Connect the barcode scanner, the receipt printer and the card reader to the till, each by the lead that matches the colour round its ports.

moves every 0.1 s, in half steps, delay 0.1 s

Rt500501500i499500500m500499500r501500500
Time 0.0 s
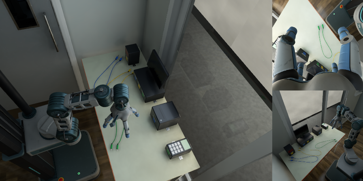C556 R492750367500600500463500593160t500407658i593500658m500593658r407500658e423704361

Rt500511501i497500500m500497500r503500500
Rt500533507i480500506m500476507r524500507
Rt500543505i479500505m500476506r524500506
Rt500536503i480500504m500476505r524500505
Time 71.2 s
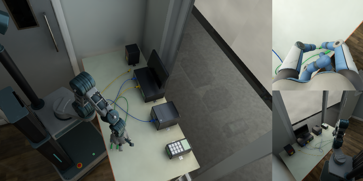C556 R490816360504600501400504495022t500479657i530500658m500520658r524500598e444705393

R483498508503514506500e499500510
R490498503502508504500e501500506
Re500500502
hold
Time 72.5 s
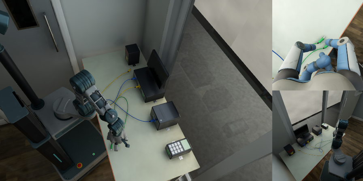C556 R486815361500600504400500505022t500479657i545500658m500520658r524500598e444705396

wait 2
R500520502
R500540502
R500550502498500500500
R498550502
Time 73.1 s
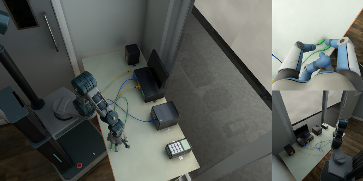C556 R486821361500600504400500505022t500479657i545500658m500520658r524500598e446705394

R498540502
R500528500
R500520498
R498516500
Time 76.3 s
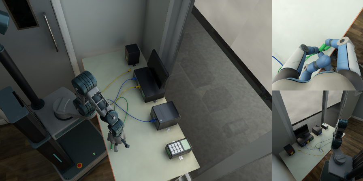C556 R486820362500600503400500505002t500492656i546500658m500514655r524500598e446705395

Ri487500500
hold
Ri487500500
Ri486500499
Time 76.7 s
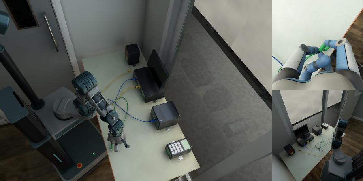C556 R486820362500600503400500505002t500492656i541500659m500514655r524500598e446705394

Ri484500498
hold
hold
hold
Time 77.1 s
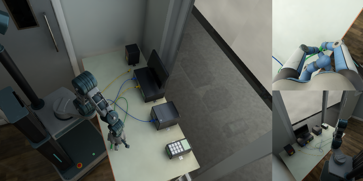C556 R486820362500600503400500505002t500493656i529500658m500514655r524500598e446705394

hold
R504480500500496500500
R512462497498488498500
R529468489491472495500
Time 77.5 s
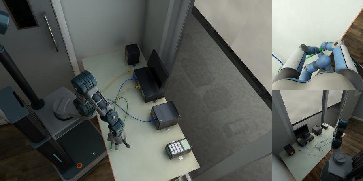C556 R486817361500600503400500503002t500493656i528500658m500514655r524500598e446705395

R547486484485454493500
R558498480481446492500
R560502478481442492500
R558502478481442490500
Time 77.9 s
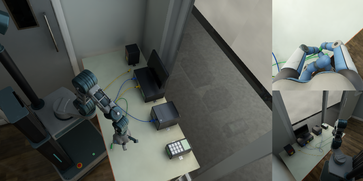C556 R497815357506600493405504470002t500493656i528500658m500514655r524500598e446705396

R558504477481444490500e512502481
R558504478483444488500
R558504477485442485500
R558502477486442483500
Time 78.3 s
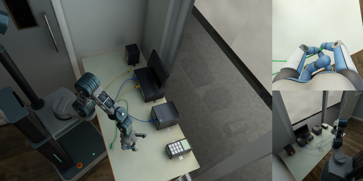C556 R509815352518597485426504433002t500493656i528500658m500514655r524500598e450706392

R556502477488442483500
R556504475490442483500
R558504475492442481500
R558504475494442478500
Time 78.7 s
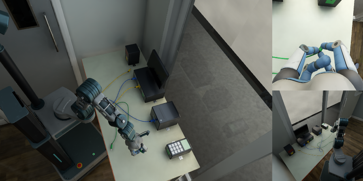C556 R522816347535593489461504408002t500493656i528500658m500514655r524500598e453708385

R558504475496444478500
R558504475496444478500
R558506475498442478500
R562510478498446480500
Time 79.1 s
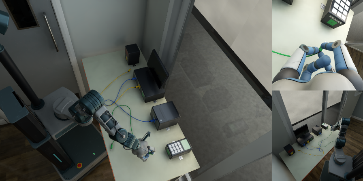C556 R535817342550586503503502400002t500493656i527500658m500514655r524500598e457712371

R565518484498452482500
R562530498499470488500
R551536509501488494500
R542526516
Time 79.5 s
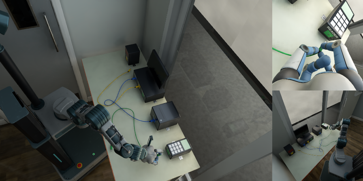C556 R548822340555581518531500405002t500493656i527500658m500514655r524500598e464723357

R533512513
R519504506500500498500
hold
hold
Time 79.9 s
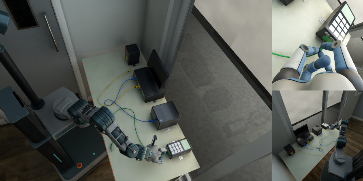C556 R554824343556581518532500405002t500493656i527500658m500514655r524500598e470728357

hold
R504500502502500496500
R508500503501498494500
R508500503502498496500
R508500503
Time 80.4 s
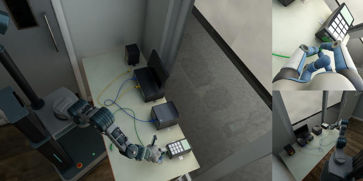C556 R555824343558579519532500405002t500493656i527500658m500514655r524500598e470729357

R506500503
R506500503
R506500503
R506500503
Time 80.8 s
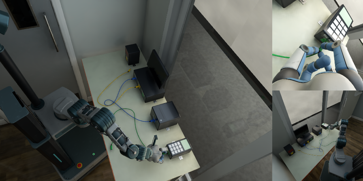C556 R557824343558579520532500405002t500493656i527500658m500514655r524500598e471729357

hold
hold
hold
R511500505
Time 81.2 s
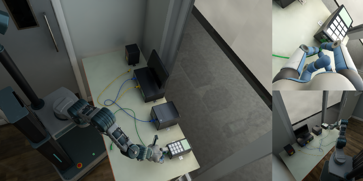C556 R557824344558579520532500405002t500493656i527500658m500514655r524500598e471730357

R519500510
R523500514
R522500516
R526500520i496500499
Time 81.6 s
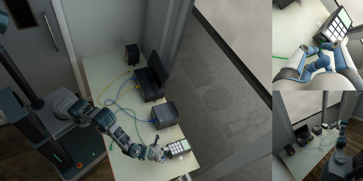C556 R559824344558579520532500405002t500493656i527500658m500514655r524500598e472730357

R526500522500498498500
R524500522
hold
R524500520
R524500522
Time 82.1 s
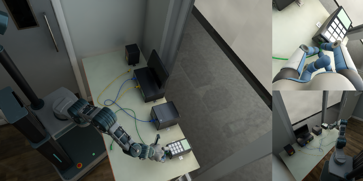C556 R560824345558579519531500405002t500493655i526500657m500514655r524500598e473731358

R522500520
R516500517
R509500509
R502500504
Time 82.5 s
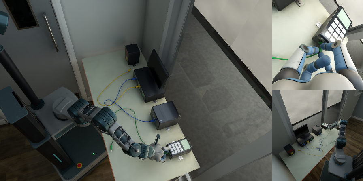C556 R560824345559579519531500405002t500493655i526500658m500514655r524500598e473730358

R496500500
R496500500
R498500500
R498500500
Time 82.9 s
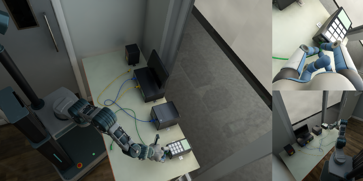C556 R560824345559578520533500405002t500493655i526500658m500515655r524500598e472730358

R498500498
Rt500489502i506500500m500508499
Rt500484500i509500499m500509499
Rt500487497i511500499m500509499
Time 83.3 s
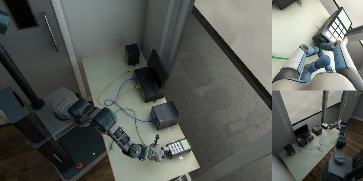C556 R559825345559578520533500406004t500492656i527500658m500515655r524500598e472731357

Rt500488501i505500500m500506501
R500500504t500497502i499500500m500500502
Rt500500503i495500502m500498502
Rt500503501i491500502m500497501
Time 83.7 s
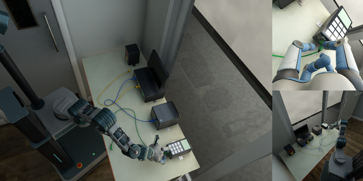C556 R559825344559578520533500405029t500475656i534500657m500524655r524500598e472731357

Rt500503500i495500501
Rt500502500i499500500m500498501
Ri503500498m500499501
Ri504500498
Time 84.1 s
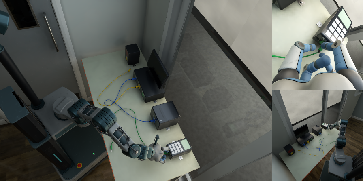C556 R559824344559578520533500406023t500479657i528500659m500521656r524500598e472730357

Ri502500499
hold
R498496498
R485482493
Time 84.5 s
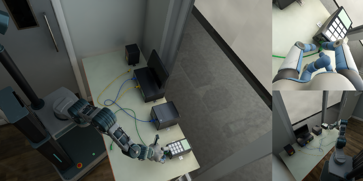C556 R559825344559578520533500406022t500479657i531500657m500520657r524500598e472730357

R469466489
R450448485500504502500t500501500
R436440486500512504500
R422454499501530512500
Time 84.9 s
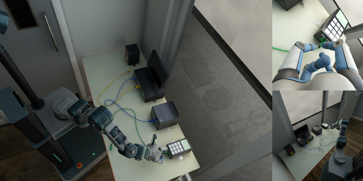C556 R553818342559579519532500405022t500480657i531500657m500520657r524500598e467725358

R413476514502548520500
R412492524502556526500
R412498524504560526500e455456582
R412500524504560526500e459466576
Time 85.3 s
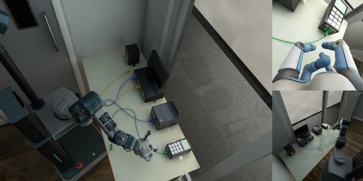C556 R535812344553585504502503400021t500480657i531500657m500520657r524500598e455712372

R414500524504560526500e463476574
R414498526508560525500
R414498524510562525500
R413498520512562523500
